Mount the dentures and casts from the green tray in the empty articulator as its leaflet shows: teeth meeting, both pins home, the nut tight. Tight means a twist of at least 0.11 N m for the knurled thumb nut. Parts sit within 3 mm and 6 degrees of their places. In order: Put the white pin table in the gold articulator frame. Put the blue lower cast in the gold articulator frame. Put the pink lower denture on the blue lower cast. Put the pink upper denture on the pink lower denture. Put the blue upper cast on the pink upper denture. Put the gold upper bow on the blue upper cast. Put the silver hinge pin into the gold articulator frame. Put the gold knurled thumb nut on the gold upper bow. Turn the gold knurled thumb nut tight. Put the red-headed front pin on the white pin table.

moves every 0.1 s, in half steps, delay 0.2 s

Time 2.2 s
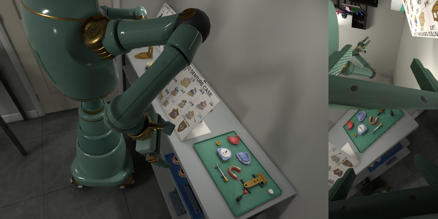C546 R517633339560579514497519402110e524556383 L492642521528523407596496528110e404634577

hold
L489506502502498502500
L477518504507498505500
L452538510515494510500
R498498500 L426560518519490517500
L409572522523488520500
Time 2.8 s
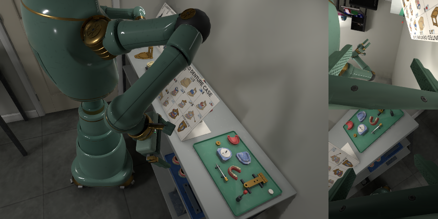C546 R517633339560579514497519402110e524556383 L487647523529529409595498530110e398633579

L403578523527488523500
L401578524527488523500
L401578524527488523500
L401580524526490525500
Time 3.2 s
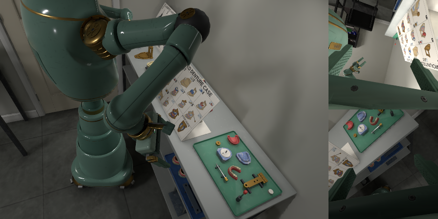C546 R517633339560579514497519402110e524556383 L467663528531550419592506539110e378625582

L401578524526490525500
L401578526529488523500
L399578526529488523500
L398576528527488523500
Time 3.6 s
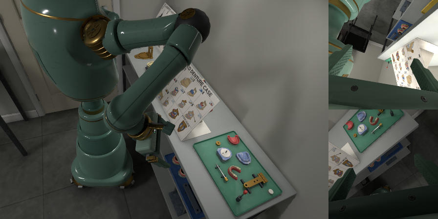C546 R517633339560579514497519402110e524556383 L445680533527570434586513549110e365613583

L398576528527488523500
L398576528528488525500
L400576528528488525500
L400574528527486523500
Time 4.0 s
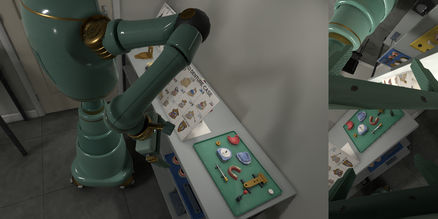C546 R517633339560579514497519402110e524556383 L423696539519585451579516559110e358604583

L402572527527488521500
L420558521523490518500
L443540517516492515500
L468522511509496508500
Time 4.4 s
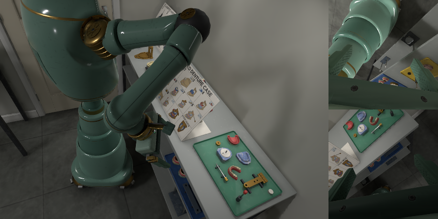C546 R517633339560579514497519402110e524556383 L403711544509595469571515569110e356603581

hold
L498502500502500502500
hold
hold
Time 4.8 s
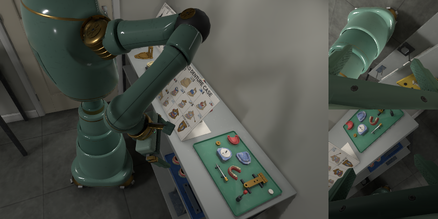C546 R517633339560579514497519402110e524556383 L398714545506596473569515571110e355604581

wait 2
R498498498498498502500
R496496497493494503500
R493494495491490505500
R491490492487486506500
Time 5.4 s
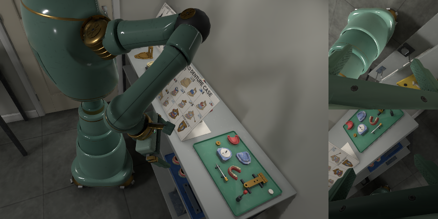C546 R517633339560579514497519402110e524556384 L399714545506596473569515570110e355604581

R489488490482482509500
R488486488480478511500
R484482485478474513500e511508518
R482478485473470516500e511508522
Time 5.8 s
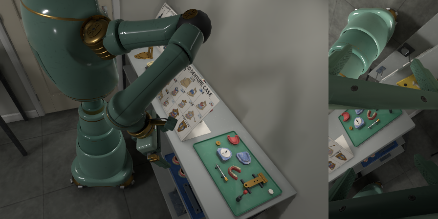C546 R515630337553584511509507401110e526558387 L399714545506596473569515570110e355604581

R482474485471466520500
R482470485470460523500
R484464485470456525500
R482462485469452529500e517526533
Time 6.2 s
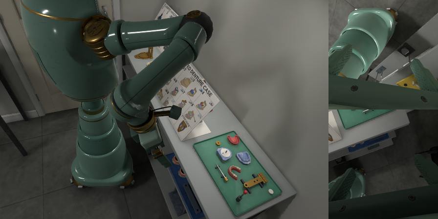C546 R511625334540591504532490406110e529562392 L399714545506596473569515570110e355604581

R484456485468448533500
R485452490468444537500
R489446494469440544500e519550544
R494442497472438550500e515550543
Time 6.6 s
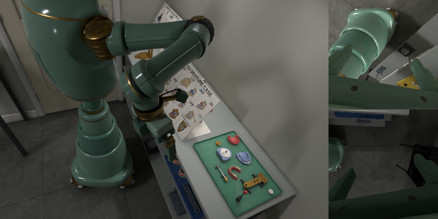C546 R507616330519598493567481428110e533569400 L399714545506596473569515570110e355604581

R498438502473436554500e513556545
R503436507476434559500e511564546
R510434516479432566500e507572546
R517434523484432572500e502578541
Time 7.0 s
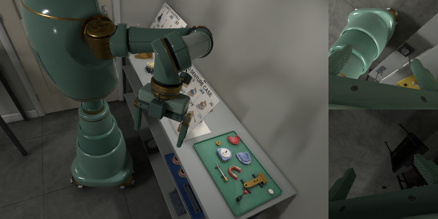C546 R506603330490596473595502470110e536581409 L399714545506596473569515570110e355604581

R523436532487434581500e495586542
R529438543492438588500e489590543
R538442555495440594500e481596540
R544450564498446599500e472602536
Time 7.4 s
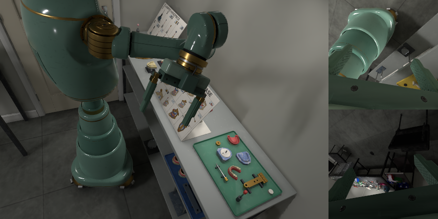C546 R510589336460577450583553515110e535599419 L399714545506596473569515570110e355604581

R550460577501452606500e462604532
R555472588503460610500e452606531
R562486603502466614500e441608529
R573502623498464603500e430602531
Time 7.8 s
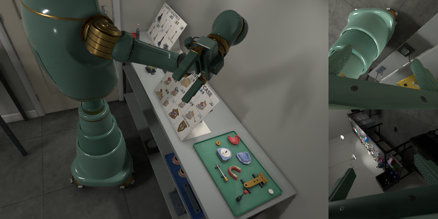C546 R520579351440537429514592536110e527621426 L399714545506596473569515570110e355604581

R578514630493450556500e437572538
R577512626496432497500e458534546
R575502626505418458500e476506549
R572492633509414445500e482496546
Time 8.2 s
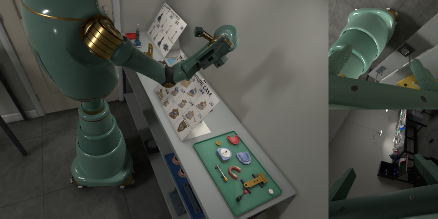C546 R537579377457502410452584524110e515636434 L399714545506596473569515570110e355604581

R559478637506418440500e487496530
R537462621492432434500e501504492
R513452593478450425500e517512442
R498456573466460420500e526514399
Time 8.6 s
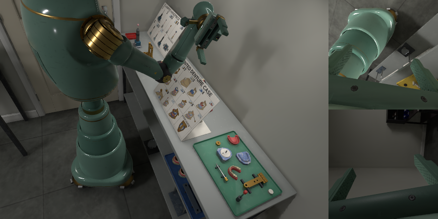C546 R551576405518508402480598504110e512637440 L399714545506596473569515570110e355604581

R491474565462458419500e525510372
R494492572460448419500e518502363
R505498582459430414500e512492364
R516494592462414411500e508482378
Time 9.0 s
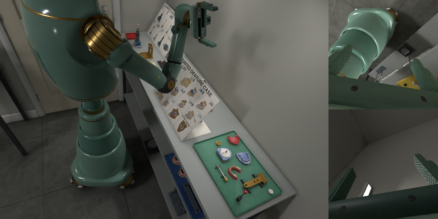C546 R550569422541466415538591482110e517639416 L399714545506596473569515570110e355604581

R519492598462402421500e504476399
R513496605459398439500e502474415
R506508614454402458500e501472429
R498518623450408474500e505466444
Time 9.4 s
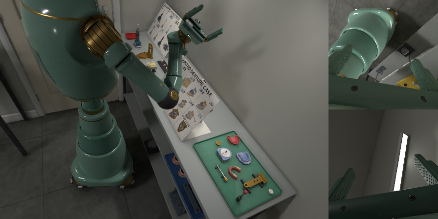C546 R553569443546420462587549503110e517635394 L399714545506596473569515570110e355604581

R493520629445420487500e511462459
R491518630440434494500e516462474
R485520627438448496500e521460485
R481528620436456498500e522458489
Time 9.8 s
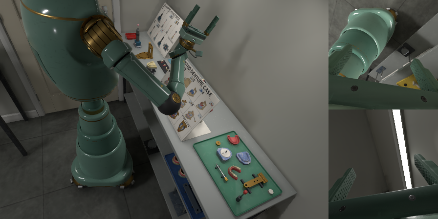C546 R553573469538410522581543540110e519629387 L399714545506596473569515570110e355604581

R480538610436462498500e522458491
R480552596434468497500e520458489
R485566583431474499500e520456491
R491576567431480499500e518456491
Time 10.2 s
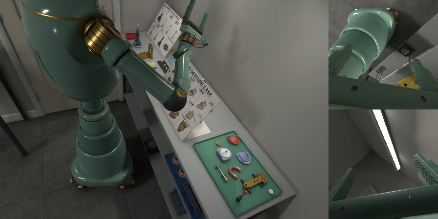C546 R550581494524431568569561538110e524622386 L399714545506596473569515570110e355604581

R498584550431484499500e515458492
R505590533431490501500e513460492
R514592516433496501500e511462492
R518590501435498502500e509462491
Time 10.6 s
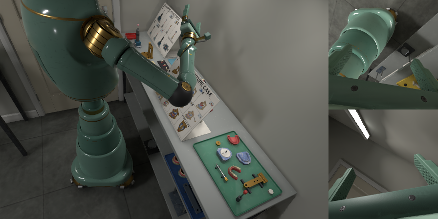C546 R549598508513471595566574513110e527614385 L399714545506596473569515570110e355604581

R524584490437502502500e511462498
R530578478439506500500e509466495
R529566470444506497500e509466497
R528554464446506495500
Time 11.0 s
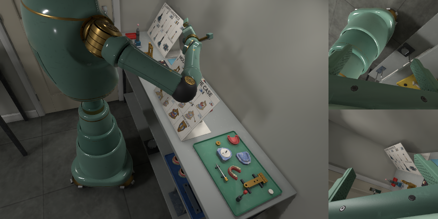C546 R553617507514517597564573478110e529607384 L399714545506596473569515570110e355604581

R529542460448508494500
R529532458453508492500
R528522454455508493500
R526516450457508493500
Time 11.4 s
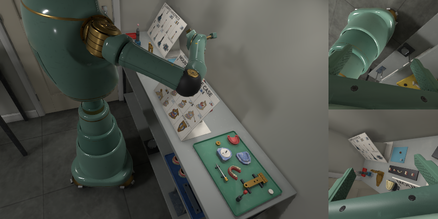C546 R559628499521551583564557449110e530600385 L399714545506596473569515570110e355604581

R524510449460508496500
R523504447462510496500
R521498447464512496500
R518496448468512497500e503480507
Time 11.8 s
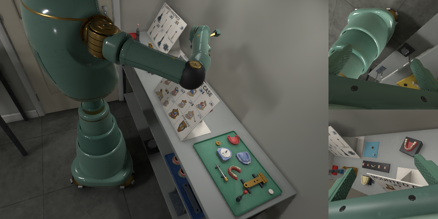C546 R565631489527573563562537431110e531593385 L399714545506596473569515570110e355604581

R516494450470510499500
R514490452472510499500
R511488455476512500500
R509488459478512500500
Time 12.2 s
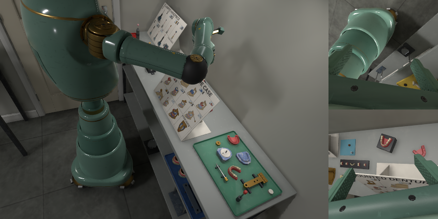C546 R568630478533584542556519419110e532588386 L399714545506596473569515570110e355604581

R506488461480510501500
R504488464484508499500
R503488470486508500500
R501490472486508502500
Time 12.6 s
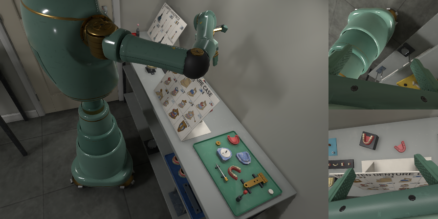C546 R570628469535590526549506413110e532583386 L399714545506596473569515570110e355604581

R502490478490508500500e502494502
R501490482492506501500e500498500
R501492484494504501500
R500494490496504501500
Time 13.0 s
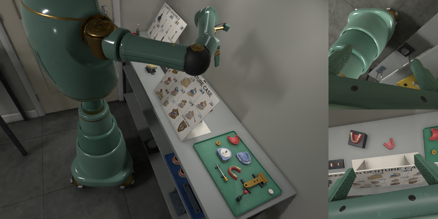C546 R570626464536592518545500411110e532582386 L399714545506596473569515570110e355604581

R499498494496502499500
hold
R500498500500500500500
hold
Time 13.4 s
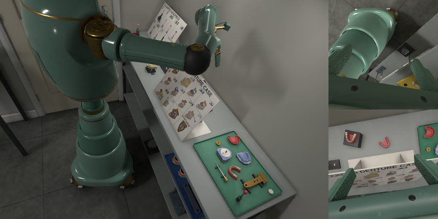C546 R570625461535593513543497410110e531581386 L399714545506596473569515570110e355604581

hold
hold
B500498500
B499494501
B498490501
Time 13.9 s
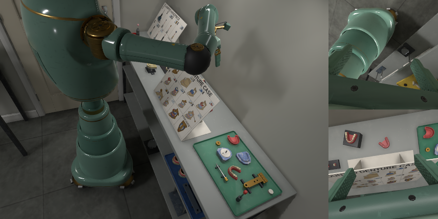C546 R570625461535593513543497410110e532581386 L399714545506596473569515570110e356604580

B497485501
L500498498 B495480502
B494475503
B494471503
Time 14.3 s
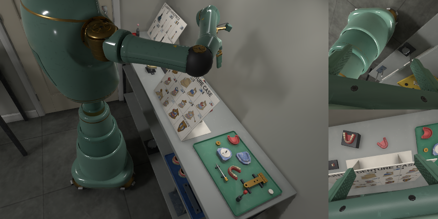C546 R571625458535593513543497410110e533581382 L400714542506596473569515571110e357604577

B494467503
B493463503
B492460504
B491457504
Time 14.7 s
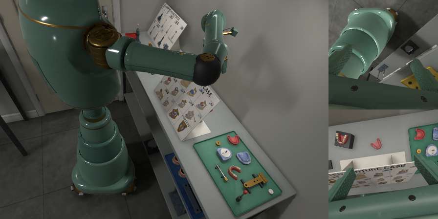C546 R576625446535593514544497410110e540581368 L404714528506596473568515571110e361604560

B490454505
B490453505
R500500498 B490451505
B490449505
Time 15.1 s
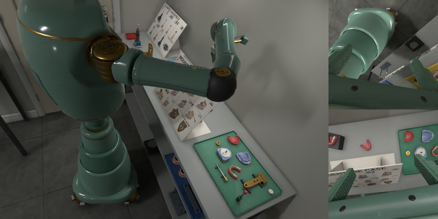C546 R583625430535593514545497411110e548581351 L410714510507596474567515572110e366604541

B490449505
B489448505
B489449505
B490450505
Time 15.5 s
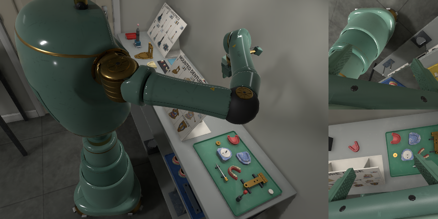C546 R591625412535593515546497411110e557581332 L417714489507596474566515573110e373604520

B490451505
B490452504
B491454504
B491457504
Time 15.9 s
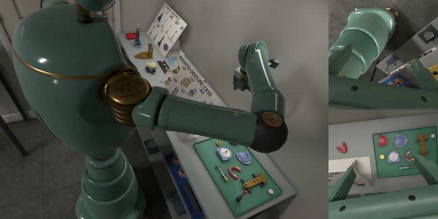C546 R599625394535593515548497412110e566581314 L424714468507596474565515574110e379604499

B492460504
B493463504
B493467503
B494471503
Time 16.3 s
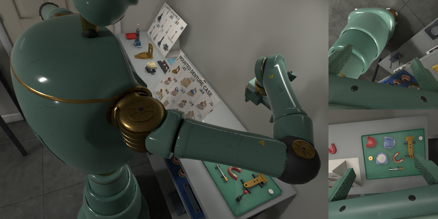C546 R606625379534593516549497413110e574581299 L430714451508596474564515575110e385604482

B495475503
B496480502
B497485501
B498489501
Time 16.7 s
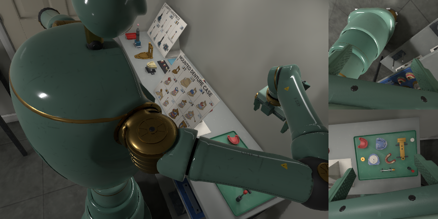C546 R611625369534593516549497413110e579581290 L434714440508596474564515576110e389604471

B498494501
hold
hold
hold
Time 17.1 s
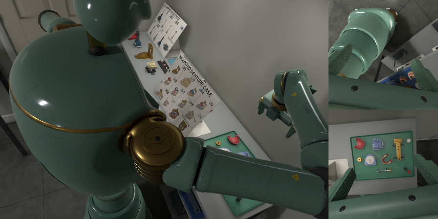C546 R613625366534593516550497413110e580581287 L436714436508596474564515576110e390604468

hold
hold
hold
hold
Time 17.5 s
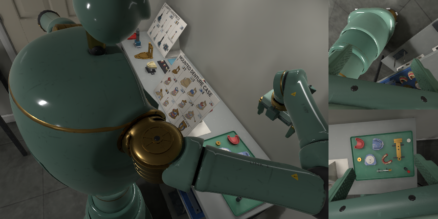C546 R613625366534593516550497413110e580581287 L435714436508596474564515576110e390604468

hold
R500504500 L500504500
R500514500e502520500 L500514500e500514500
R500524500e502534500 L500524498e502524502
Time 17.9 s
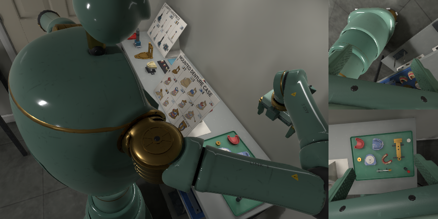C546 R613625366534593516550497413110e580581287 L435714436508596474564515576110e389604468

R500534500e504542501 L500532498e502532502
R500540500e504546501 L500540500e502538500
R500546500e504546499 L498546500e502544498
R500544498e504544501 L498542500e502540500
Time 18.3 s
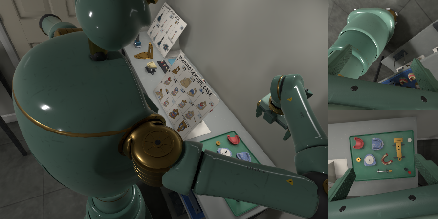C546 R613631366534593516550497413110e581589287 L435720436508596474564515576110e390611468

R500538500e504542501 L498538500e502538502
R500540500e504546501 L502540500e503540505
R500546500e506550501 L500544500e505544505
R500546500e506550501 L500544500e505544505
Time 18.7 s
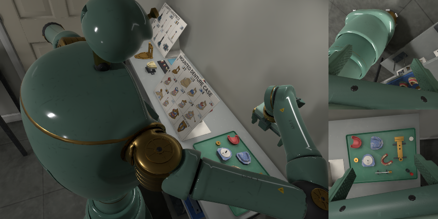C546 R613641366534593516550497413110e582599287 L435729436508596474563515576110e390620468

R500544500e506550501 L500544500e505542505
R500544500e506550501 L500544500e505542505
R500544500500500502500e506550501 L500544500e505542505
R498542500e506546501 L500542500e505540505
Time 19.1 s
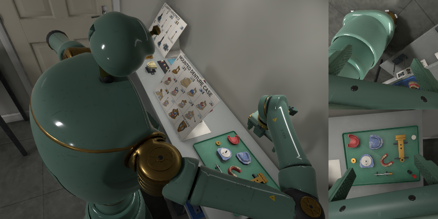C546 R613651366534593516550496413110e583610287 L435739436508596474564515576110e392629469

R498542500e506546499 L500542500e505540505
R500544498e506548499 L498544500e507542505
R500542498e506548499 L498540500e507540507
R500544500e508548501 L500542500e507542505
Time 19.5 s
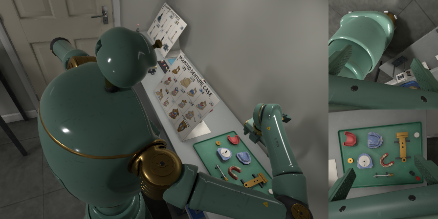C546 R613660366534593516550497413110e584620287 L435749436508596474564515576110e393638470

R500544500e508550501 L500544498e507544505
R500544500e508550501 L500546498e509544506
R500538500e508544501 L500538500e509538508
R500540500e508546499 L500542500e509540508
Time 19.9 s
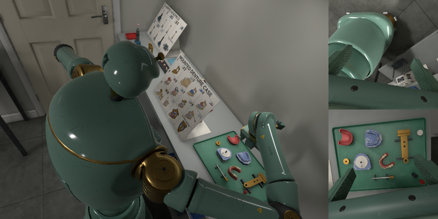C546 R613669366534593516550497413110e586628287 L435757436508596474564515576110e394645471

R498542500e508550499 L500544500e509542508
R498544500e508552499 L502544502e509542508
R500542498e508550499 L500542500e509540508
R500534498e508546499 L498536500e511536510
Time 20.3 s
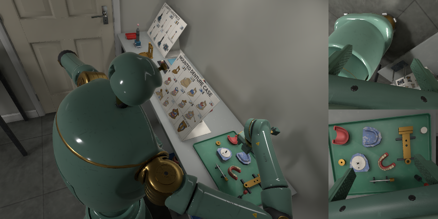C546 R613677366534593516550497413110e587638287 L435766436508596474564515576110e396654473

R498526500e508542501 L498528500e514526512
R498516500500500498500e506530501 L500518500e511518510
Re502514498 L502508500
hold
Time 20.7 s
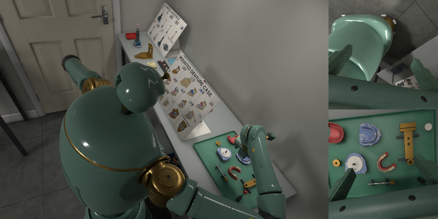C546 R613685366534593516550497413110e589650287 L435774436508596474564515576110e399661475

hold
hold
hold
R514504490501512504460
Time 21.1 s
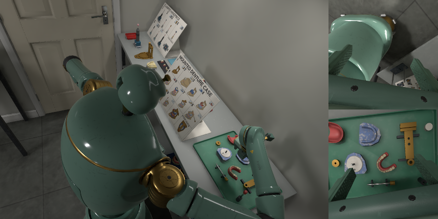C546 R613686366535592516550496413110e589650287 L435775436508596474564515576110e398662475

R529510480501528508460
R548516467500550510460
R561522459500570512472
R566522456498584512500
